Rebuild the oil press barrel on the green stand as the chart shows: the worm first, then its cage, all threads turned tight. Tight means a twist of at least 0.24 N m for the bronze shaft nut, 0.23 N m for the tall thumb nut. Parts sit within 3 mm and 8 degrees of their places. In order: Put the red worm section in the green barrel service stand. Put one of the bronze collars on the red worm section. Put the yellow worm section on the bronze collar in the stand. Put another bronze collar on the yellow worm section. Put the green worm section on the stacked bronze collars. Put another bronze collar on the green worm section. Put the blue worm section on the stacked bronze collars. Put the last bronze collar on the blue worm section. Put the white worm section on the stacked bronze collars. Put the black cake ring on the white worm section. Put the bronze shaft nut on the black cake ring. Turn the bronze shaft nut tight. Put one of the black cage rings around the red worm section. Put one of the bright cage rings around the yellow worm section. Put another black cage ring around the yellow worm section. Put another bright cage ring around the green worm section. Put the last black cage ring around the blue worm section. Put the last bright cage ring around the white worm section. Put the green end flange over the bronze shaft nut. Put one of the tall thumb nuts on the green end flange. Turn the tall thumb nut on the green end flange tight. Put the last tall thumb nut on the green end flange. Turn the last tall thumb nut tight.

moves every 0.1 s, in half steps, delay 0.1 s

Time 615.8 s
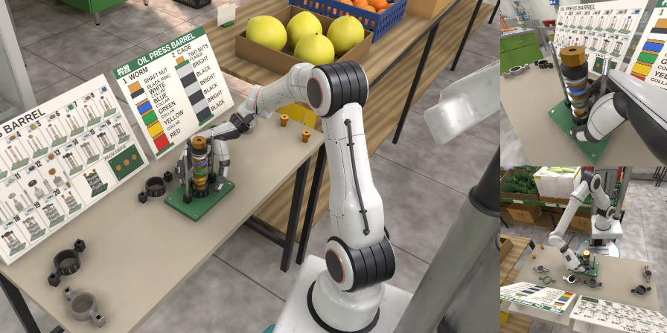C542 R477727483487580442402500522050t521516676i521613678m509562604r486557593l470556581e549619438

R499414498t500502500
R501404497t500502500l500500502
R501398497t501502500
R502394499t501502500
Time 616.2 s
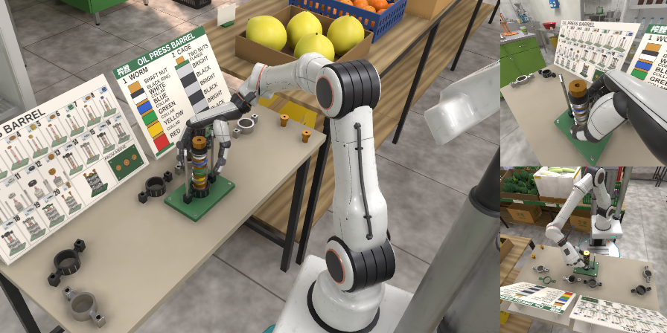C542 R477708483487581443402499522048t521518676i521613678m509562605r486557594l469555584e552614429

R502396499t500502500
R499396498
R502402499
R513444509504496498500
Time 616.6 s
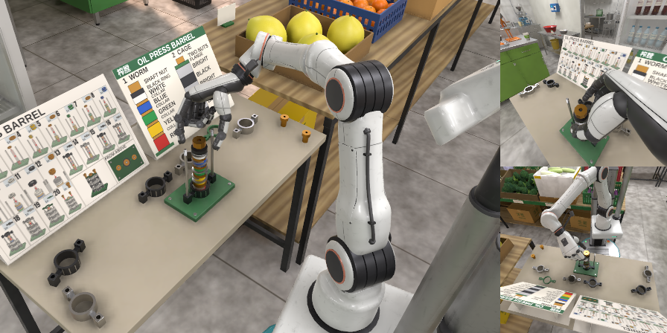C542 R477686483487581443402500522046t522520676i521613678m509562605r486557594l469555584e555611423

R523494520508494498500
R521544532510494498500
R514574540512494497500
R497582550513494499500
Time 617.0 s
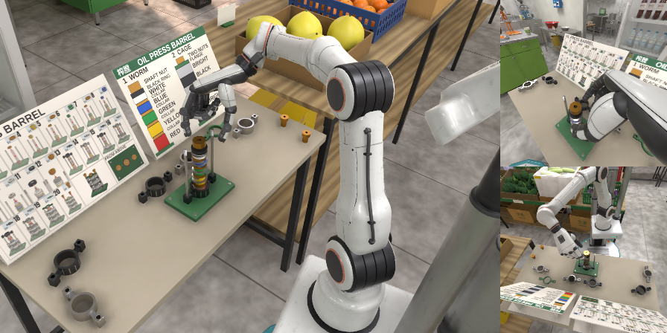C542 R481692489491585449402500518046t522520676i521613678m509562605r486557594l469555584e554612427

R480576558514494498500
R467566562514494498500
R460560565517494499500
R455560565517494499500
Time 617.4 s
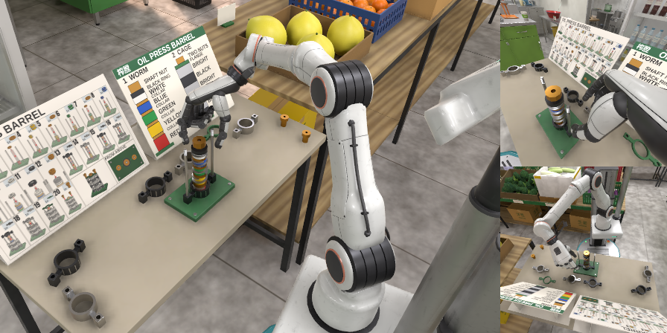C542 R476708504495590457401501513046t521520676i521613678m509562605r486557594l469555584e548621440

R455562560515494500500
R464560550516496501500
R475556536514498502500
R486544517
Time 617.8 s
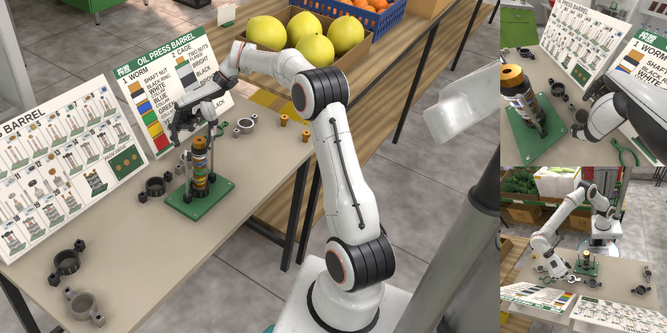C542 R468721515498593465400501508046t521520676i521613678m509562605r486557594l469555584e541630450

R494534507
R499520503
R500508500
R499500498
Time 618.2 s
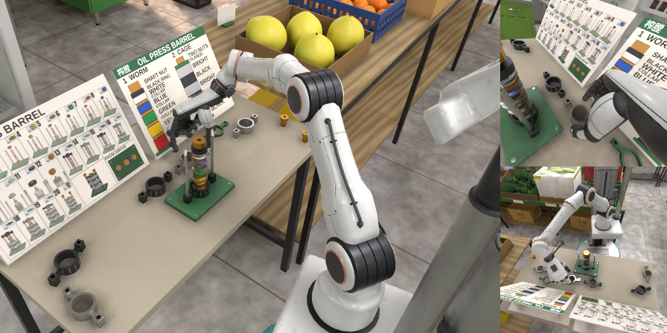C542 R467727517497594466400500509046t521520676i521613678m509562605r486557594l469555584e541632451

hold
hold
hold
R497510497
R492524497502498499500
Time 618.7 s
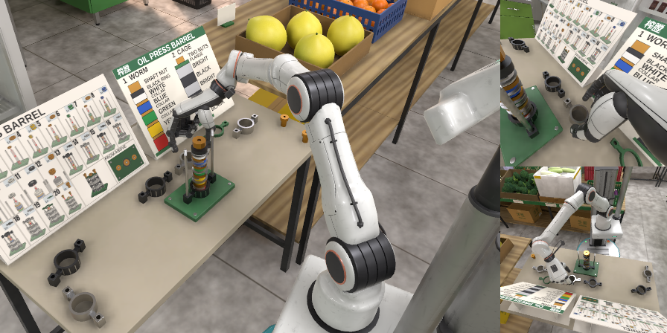C542 R467727517497594466400500509046t521520676i521613678m509562605r486557594l469555584e540633451

R494530496
R497526499
R502522499
R501518497
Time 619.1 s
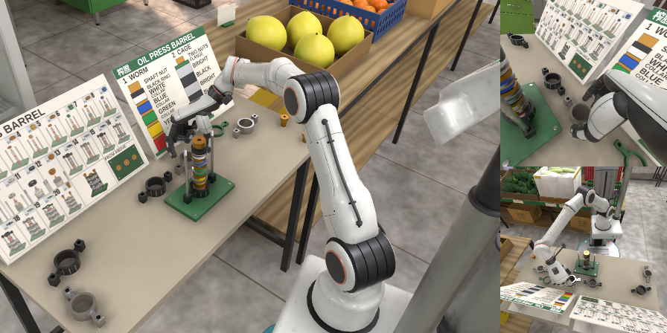C542 R466734517498594467400501508046t521520676i521613678m509562605r486557594l469555584e539635453

R501508497
hold
hold
hold
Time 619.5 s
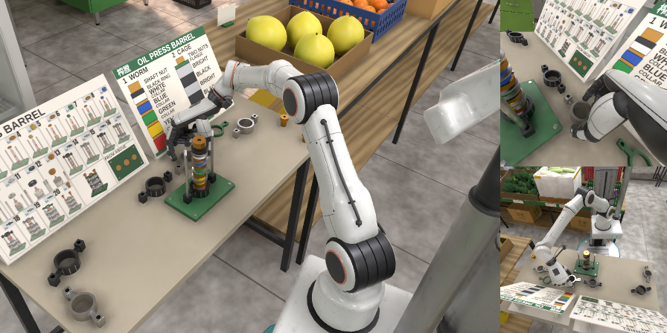C542 R466736517498594467400500508046t521520676i521613678m509562605r486557594l469555584e539635453

hold
Rt500505500i500495500
hold
Rt500505500i500495500
Rt500504500i500495500
Rt500504500i500495500
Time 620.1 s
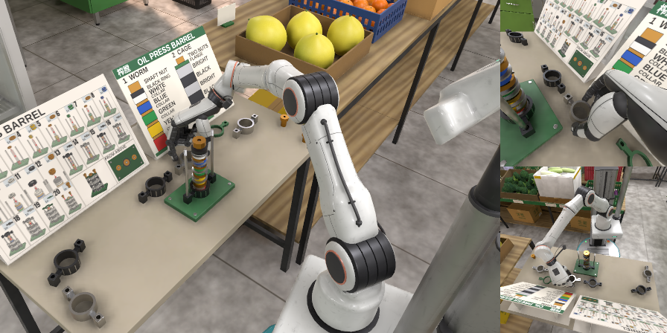C542 R466736517498594467400500508038t521525676i522607678m509562605r486557594l469555584e539635453

Rt500499500i500495500
Rt500499500i500495500
Rt500501500i499500500
Rt501512499i501491499m500500498r500500498l501501499
Rt501522497i502481496m500499495r500500496l501501497
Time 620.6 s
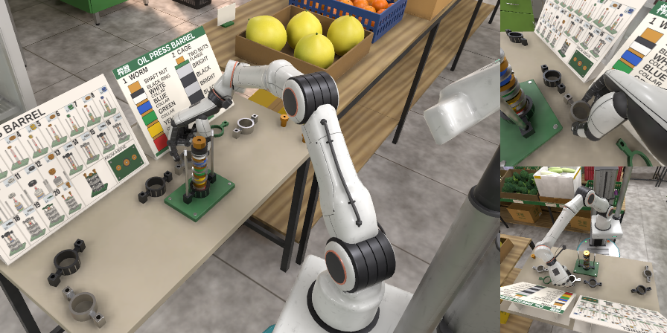C542 R466736517498594467400500508034t521527677i521602678m509562605r486557593l470555584e539635453

Rt502528494i504473493r500500496l501501496
Ri503474493m500500495r500500496l501501496
Rt502529493i504472492m500500495r500500496l501501497
Rm500500496r500501496l501501497
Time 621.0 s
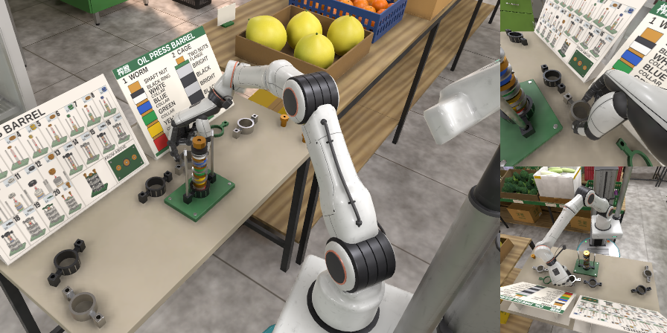C542 R466736517498594467400500508031t521529676i522601678m509562599r486557588l470557579e539635453

Rt502528494m500500496r500501496l500501497
Rm500500496r500501496l500501497
Ri502471492m500500496r500501496l500501497
R502490499m500501496r500501496l500501497
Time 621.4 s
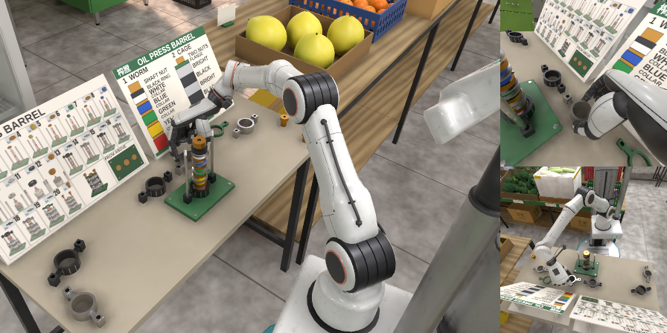C542 R466736517498594467400501508031t521529677i522601678m509562593r486559583l470558575e539635453

R502476499
R501456497m500502498r499502498
R502440495
R504426489
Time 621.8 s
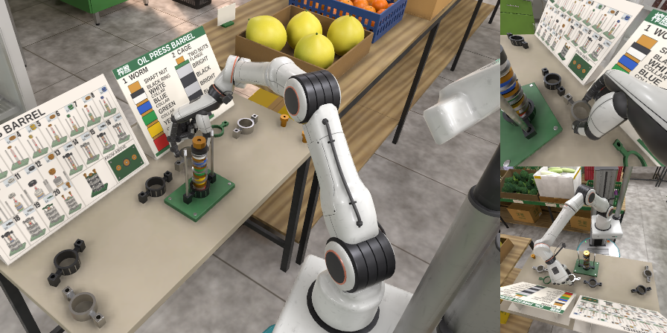C542 R466728516497594467400500508032t521529677i521601678m509564589r486560580l469559573e540632451

R507412481500502500500
R508404474498506501500
R511402471
R512402468500504500500
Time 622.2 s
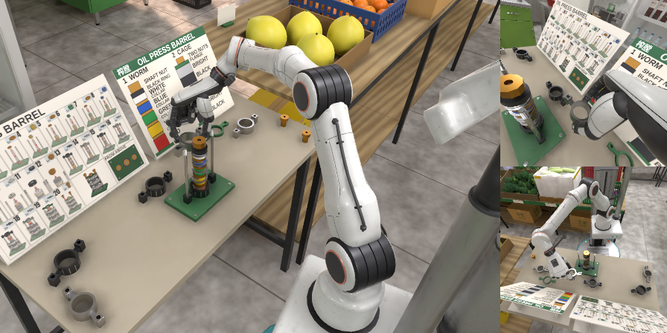C542 R467709512496594467401500511032t521529677i521601678m509564589r485560580l469559573e544624442

R512402468499504498500
R512404464499504498500
R515408460497504499500
R519418447498504501500
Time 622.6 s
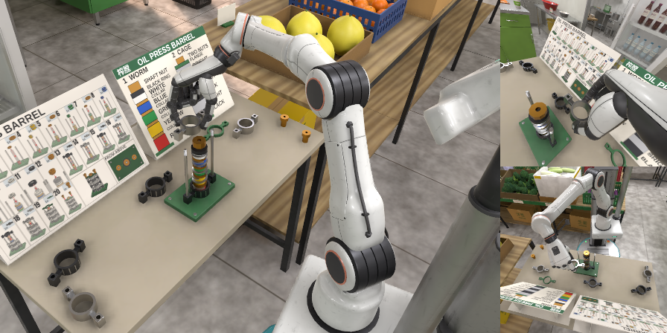C542 R470689504495594467401500515032t521529677i521601678m509564589r485560580l469559573e549616431

R524434434500504500500
R527454426499504498500
R525476426497504499500
R521492440
